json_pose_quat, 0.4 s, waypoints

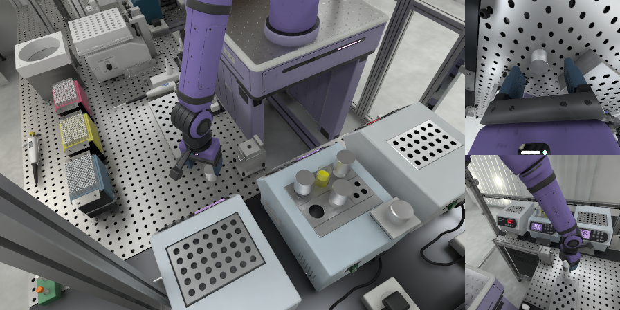R 551 -562 72, 0 -1 -100, -72 -70 1, 70. Camera 1002 -642 719, -55 20 -81, 45 89 -8
{"arm": {"position": [0.551, -0.562, 0.072], "rotation": [0.004, 0.921, -0.389, 0.000], "gripper": 0.070}}

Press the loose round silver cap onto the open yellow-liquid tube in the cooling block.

{"arm": {"position": [0.552, -0.554, 0.056], "rotation": [0.003, 0.921, -0.389, 0.000], "gripper": 0.060}}
